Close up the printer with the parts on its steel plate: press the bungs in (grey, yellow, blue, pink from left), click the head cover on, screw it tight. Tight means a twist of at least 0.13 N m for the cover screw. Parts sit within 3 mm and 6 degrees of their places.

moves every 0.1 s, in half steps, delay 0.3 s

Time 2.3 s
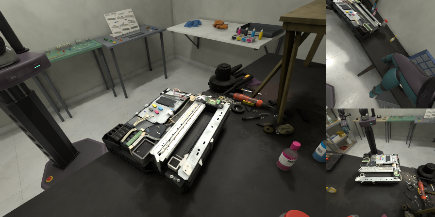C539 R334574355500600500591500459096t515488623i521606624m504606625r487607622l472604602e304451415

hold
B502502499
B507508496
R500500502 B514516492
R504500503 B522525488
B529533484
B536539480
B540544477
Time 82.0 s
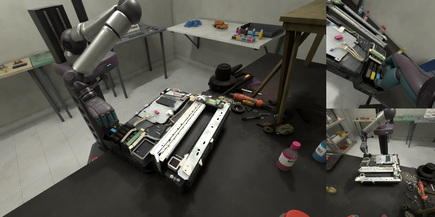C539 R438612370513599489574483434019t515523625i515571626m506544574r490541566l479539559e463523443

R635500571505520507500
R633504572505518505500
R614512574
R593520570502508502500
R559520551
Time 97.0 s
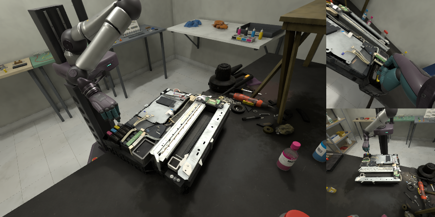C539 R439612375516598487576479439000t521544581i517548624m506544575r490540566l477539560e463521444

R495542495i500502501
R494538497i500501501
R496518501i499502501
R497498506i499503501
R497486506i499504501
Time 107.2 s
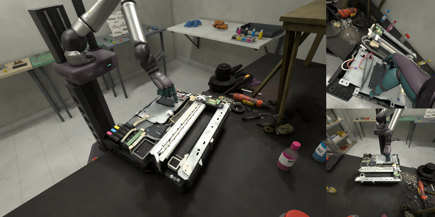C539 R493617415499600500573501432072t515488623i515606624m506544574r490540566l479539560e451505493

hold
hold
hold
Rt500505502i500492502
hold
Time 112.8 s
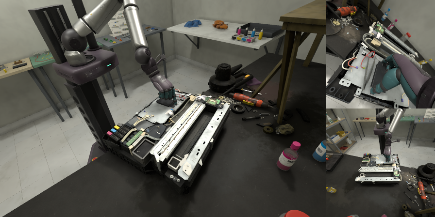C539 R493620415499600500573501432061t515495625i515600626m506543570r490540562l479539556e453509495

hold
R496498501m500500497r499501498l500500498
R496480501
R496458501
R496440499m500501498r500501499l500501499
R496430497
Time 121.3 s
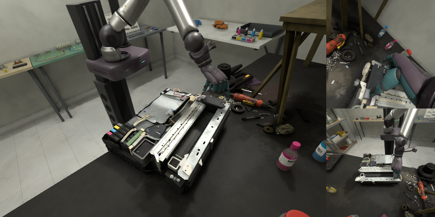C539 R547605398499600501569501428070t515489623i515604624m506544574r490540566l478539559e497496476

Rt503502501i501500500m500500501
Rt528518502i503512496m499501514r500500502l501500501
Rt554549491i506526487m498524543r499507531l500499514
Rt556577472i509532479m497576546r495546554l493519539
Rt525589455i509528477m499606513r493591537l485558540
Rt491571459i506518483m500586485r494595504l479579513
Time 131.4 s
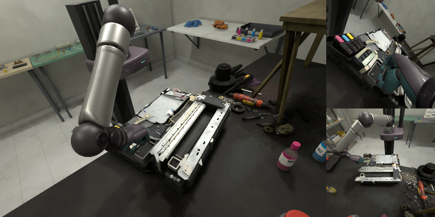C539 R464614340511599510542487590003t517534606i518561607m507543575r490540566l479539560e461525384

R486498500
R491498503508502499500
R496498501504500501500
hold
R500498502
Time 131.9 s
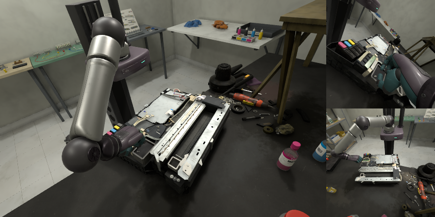C539 R461614340512597522543475587003t517534606i518561607m507543575r490540566l479539560e454530380

hold
Ri500501501
Rt512505502i499508505m499500502r500500501
Rt534520500i497532512m498512532r500498514l500499504
Rt545537489i501564501m495556551r496523546l497507529
Rt536550476i505568488m497600530r493574548l487541544
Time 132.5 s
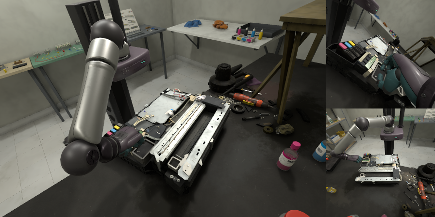C539 R461614340511597524543474587003t517534606i518561608m507543575r490540566l479539560e454531380

Rt510552467i509545483m500598495r492604514l479576525
Rt493538473i508518488r496583486l483572501
Rt496518483i505507493m502511492r500531486l493537490
Rt496503499i499494506m500492506r501504497l499509494
Rt497486510i492464523m499452521r501477515l500495503
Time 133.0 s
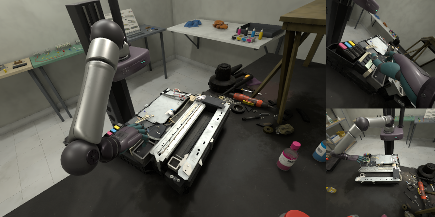C539 R461614340511597524543474587035t568583588i521635606m502633619r484605620l465575605e454531380

Rt487471515i491429527m500411499r504428510l507462510
Rt476459510i495424516m502411467r506406475l516430491
Rt468456497i499443501m503443453r506429453l516435468
Ri501472496r503471455l518466458
Rt485485495l508494474
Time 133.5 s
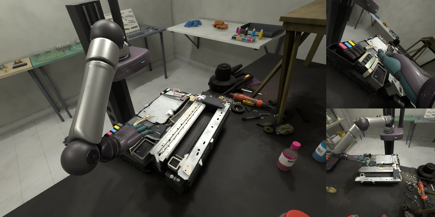C539 R461614340511597523543474587000t555590585i518606624m503600625r484612618l461604599e454531380

Rt494494498i500496499m500499494r500499493
Rt498498499r500500496l501500496
Rt498498499i500499500l500500497
Rt498498499i500498500
Rm500500499
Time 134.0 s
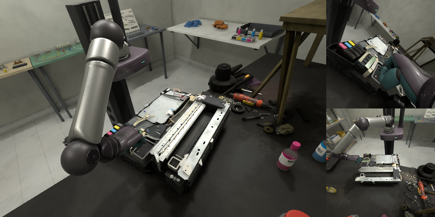C539 R461614340511597524543474587000t523546582i517550625m506544577r490540569l478539562e454531380

hold
hold
R498504502
R498512502e490504499
R498518502e485508494
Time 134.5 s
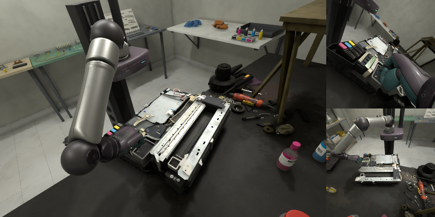C539 R461614340511597523543474587000t521544580i517548624m506543574r490540567l478539559e454531380

R498520502e481508493
R498518502e483510493
R498516502e484508496
R500512502e486506496
R500508502e486504496
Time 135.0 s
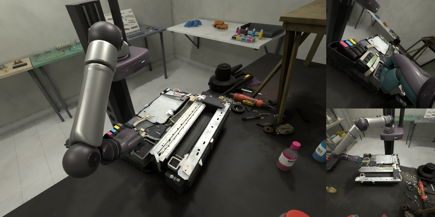C539 R460616340511597524543474587000t521544580i517548624m506543574r490540567l478539559e452532379

Re484500498
R500502502
hold
hold
Ri500502501
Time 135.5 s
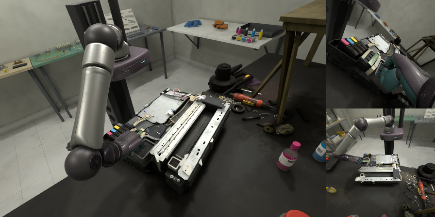C539 R460619340511597524543474587000t521544580i517548624m506543574r490540567l478539559e449533378

hold
Ri500499500
hold
hold
hold
hold
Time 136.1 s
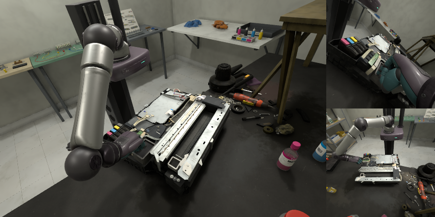C539 R460619340511597523543474587000t521544580i517549625m506543574r490540567l478539559e448533378

hold
Re492496501
R501500504
hold
R503500505e484496498
hold
R506498503i500501500
R504498503e484498498
R506498503i500501500
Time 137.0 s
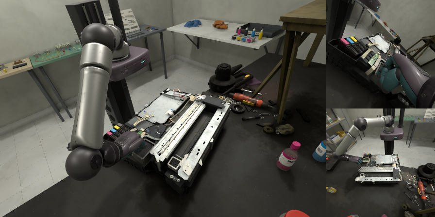C539 R461619340511597524543474587000t521544580i517548624m506543574r490540567l478539559e446532377

R505498505
R505498505i500502501
R505498505i500502501
R505498505
R505498505
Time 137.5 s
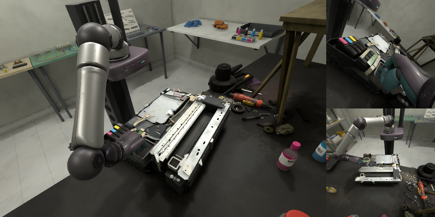C539 R462619340511597523543474587000t521544580i518545624m506543574r490540567l478539559e445531377

R505498505
R506498503
R506500503
R506500503
hold
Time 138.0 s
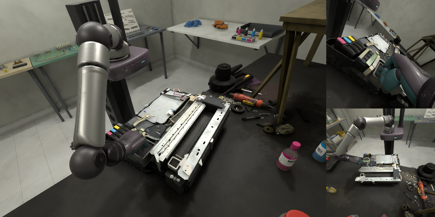C539 R463619340511597523543474587000t521544580i518547624m506543574r490540567l478539559e445531377

R501496504
R500492502
R498484502
R498478500
R504472499
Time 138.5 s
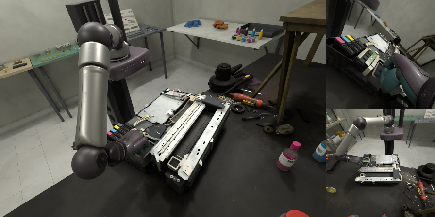C539 R464619341511597524543474587000t521544580i518547624m506543574r490540567l478539559e445531378

R510470500
R512472500
R512478500
hold
hold
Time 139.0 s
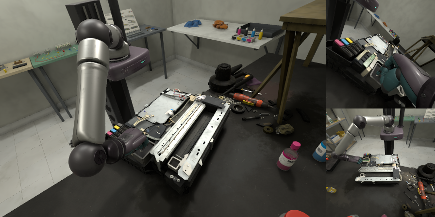C539 R464615340511597524543474587000t521544580i518547624m506543574r490540567l478539559e445529378

hold
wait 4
R492506499
R489516494
R487524494
R489526494
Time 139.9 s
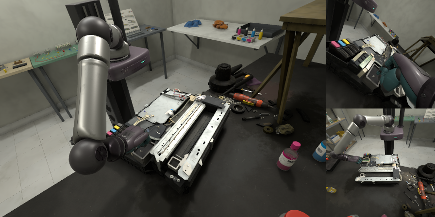C539 R466613340511597523543474587000t521544580i518547624m506543574r490540567l478539559e446528378

R494524499
R496522501
R498516502
R500512502
R500508502
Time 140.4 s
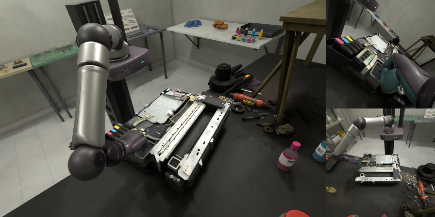C539 R464617338511597524543474587000t521544580i518547624m506543574r490540567l478539559e445532377

hold
R501502504
hold
R503498507
R503498507
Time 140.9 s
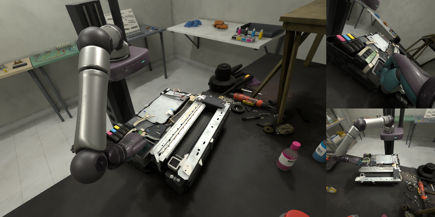C539 R464620338511597524543474587000t521544580i518547624m506543574r490540567l478539559e445534377

R505498509
hold
R505498509
hold
R503498507
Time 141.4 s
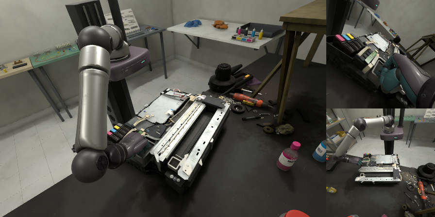C539 R464620339511597523543474587000t521544580i518547624m506543574r490540567l478539559e445533377

R503498507
R501496504
R500492502
R498482500
R498474500
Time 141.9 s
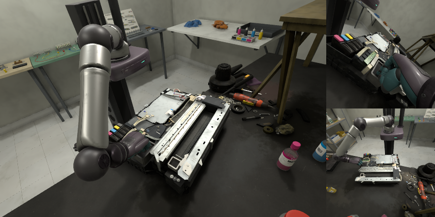C539 R465620340511597523543474587000t521544580i518547624m506543574r490540567l478539559e445532377

R502468500
R506466503
R507472505
R507478505
R505486505
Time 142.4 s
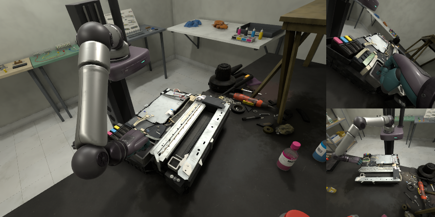C539 R465617340511597523543474587000t521544580i518547624m506543574r490540567l478539559e445531378

hold
hold
hold
hold
hold
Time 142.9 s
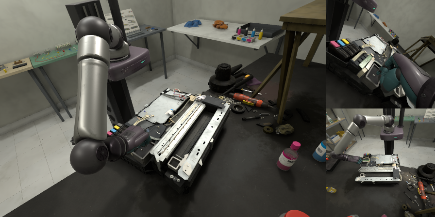C539 R466613340511597523543474587000t521544580i518547624m506543574r490540567l478539559e446528378

hold
Rt500501502i499503501
Rt499499518i497518504
Rt497481538i497538504
Rt495458541i498549499l501500500
Rt495447525i500541495
Rt497461507
Rt499480498
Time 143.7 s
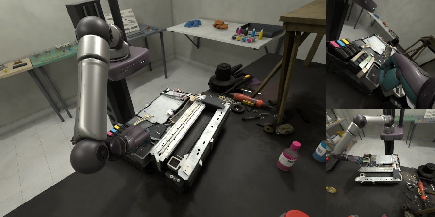C539 R466613340511597523543474587006t519537608i515573629m506543574r490540567l478539559e446528378

Rt500493498
hold
hold
Rt500499500
R502500502496500499500t500508501i500497500
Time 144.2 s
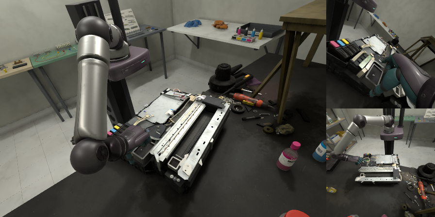C539 R466613340511597523543474587068t515489623i515601625m506543574r490540567l478539559e446528378

R513506506482496499500t500516500i500489500
R527514510466492499500t500516499
R532524513458488500500t500512494
R530532513460488500500t500511488i500493489
R519528509472490500500t501511485i501489482e531466523
Rt501512488i501490484e518484513
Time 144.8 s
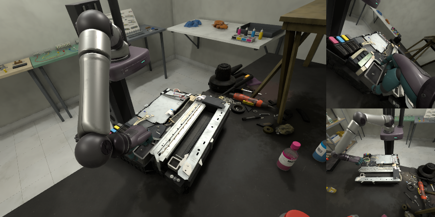C539 R468615340511598514541482590048t515504623i515590626m506543574r490540567l478539559e447524380

R504508503t501512493i501491491
Rt501510498i501490498
R500500502498500500500t501512499i501488499
Rt501507500i502488500
Ri501495500
